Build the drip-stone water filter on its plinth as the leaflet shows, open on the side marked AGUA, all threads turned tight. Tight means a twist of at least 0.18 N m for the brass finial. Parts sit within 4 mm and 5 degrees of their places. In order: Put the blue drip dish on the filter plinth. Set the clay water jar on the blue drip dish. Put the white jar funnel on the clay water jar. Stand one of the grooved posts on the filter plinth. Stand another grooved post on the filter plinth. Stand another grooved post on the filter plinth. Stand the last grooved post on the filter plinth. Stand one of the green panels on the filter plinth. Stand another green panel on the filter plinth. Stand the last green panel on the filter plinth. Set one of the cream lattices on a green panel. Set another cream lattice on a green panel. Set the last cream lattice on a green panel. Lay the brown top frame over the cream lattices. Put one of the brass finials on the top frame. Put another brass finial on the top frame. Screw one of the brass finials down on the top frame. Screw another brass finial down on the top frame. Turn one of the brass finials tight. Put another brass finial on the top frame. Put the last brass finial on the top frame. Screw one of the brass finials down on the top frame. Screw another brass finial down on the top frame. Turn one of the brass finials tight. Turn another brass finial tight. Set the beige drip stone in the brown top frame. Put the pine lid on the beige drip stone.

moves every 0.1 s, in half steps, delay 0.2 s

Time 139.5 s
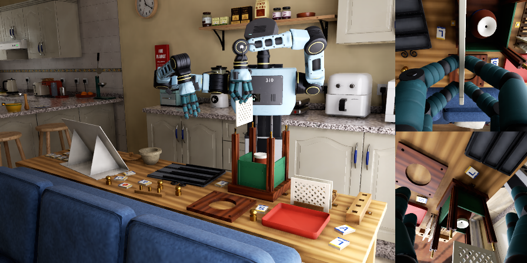C512 R493556613521598498510500600112t519434631i519566631m481566631r481434631e456523683 L545544611501600501581500442000t518509630i519492631m481492630r481509630e621484615

L504534502
L504528502
L503522503
L503516503
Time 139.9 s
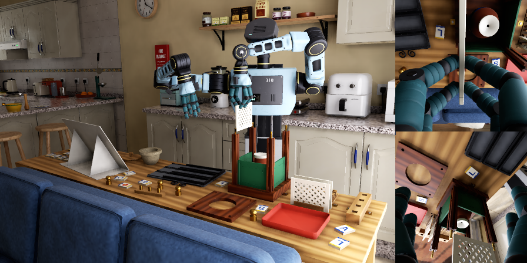C512 R493556613521598498510500600112t519434631i519566631m481566631r481434631e456523683 L544549611500600499581500442000t518509630i519492631m481492630r481509630e621486614

L504510502
hold
L503502500
hold
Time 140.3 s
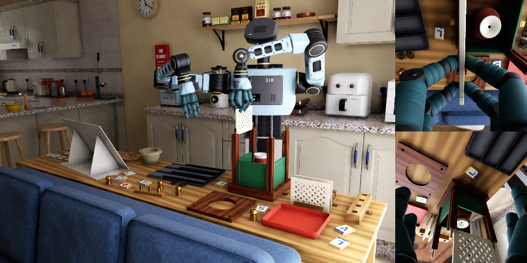C512 R493556613521598498510500600112t519434631i519566631m481566631r481434631e456523683 L544554611500600499581500442000t518509630i519492631m481492630r481509630e620487613

hold
hold
L503520503t500490496i501518490m501517492r501482491e494502500
L504546502e492510494
L504580502e487522488
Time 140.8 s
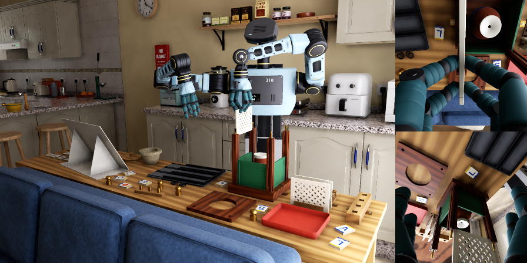C512 R493556613521598498510500600112t519434631i519566631m481566631r481434631e456523683 L544554611500600499581500442000t518509630i519492631m481492630r481509630e620487613

L503602500501500502500e483532480
L504604502e483534480
L506592500e483532483
L505570503501500502500e487526488
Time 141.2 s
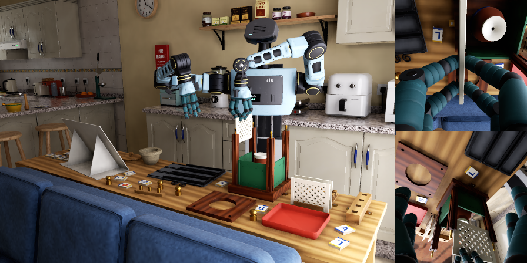C512 R493556613521598498510500600112t519434631i519566631m481566631r481434631e456523683 L544563611500600500581500442000t518509630i519493630m481492631r481509630e618490611

L504548502e489518491
L503526503
hold
hold
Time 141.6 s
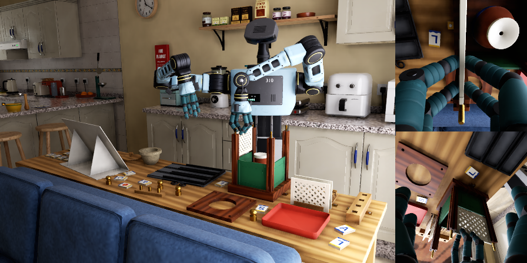C512 R493556613521598498510500600112t519434631i519566631m481566631r481434631e456523683 L545579611499600501581501442000t518509630i519493630m481492631r481509630e616494609

hold
hold
L503500500t500495498i501509496m501509496r501491496
L503498500t500501500i500499500m500499500r500500501
Lt500502500i500498500m500498500r500502500
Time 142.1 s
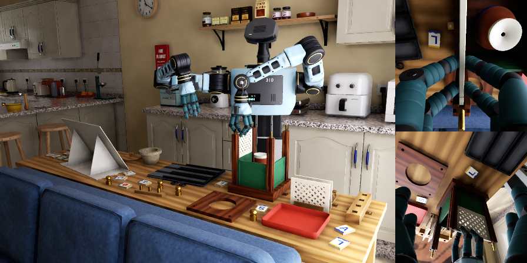C512 R493556613521598498510500600112t519434631i519566631m481566631r481434631e456523683 L545580611499600501581501442001t518509630i519492630m481492631r481509630e616494609

L501496502t500504500i500496500m500496500r500504500
L501494502
L503488503
L504470502i500497500m500497500r500502500
L508450501500494500500t500501500i500497500m500497500r500502500
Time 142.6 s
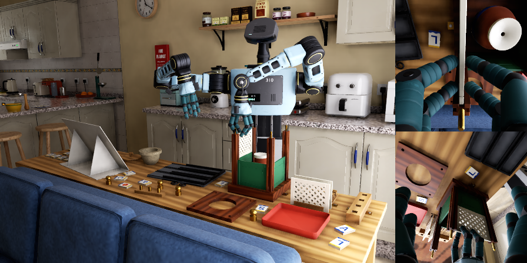C512 R493556613521598498510500600112t519434631i519566631m481566631r481434631e456523683 L545580611499600501581501442007t518513630i519489631m481489631r481512631e616494609

L523438493500482500500t500501501
L546438486500470500500t500501501i500498500m500498500e549466511
L571460475500462500500e567466508
L590488470500458500500t500501500e578472504
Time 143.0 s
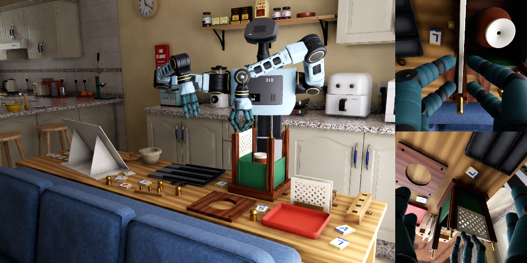C512 R493556613521598498510500600112t519434631i519566631m481566631r481434631e456523683 L546573611499600501583501445013t518514630i519486631m481486631r481515631e619492609

L599512467500454500500e578484499
L600528466502454499500e575492498
L599536465500454497500e571496499
L599540465500454497500e568500502
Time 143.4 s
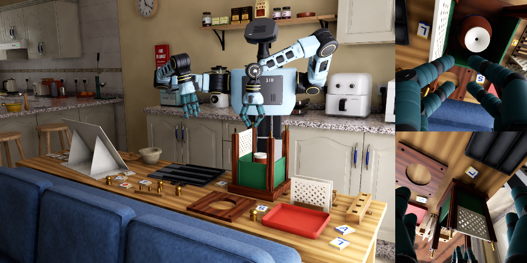C512 R493556613521598498510500600112t519434631i519566631m481566631r481434631e456523683 L558569606498600500594502465015t518516631i519485631m481484631r481515631e631487610

L596540462499454498500e568508499
L594540459499454498500e573524490
L589540450499454498500e577544479
L582542442502454499500e576560474
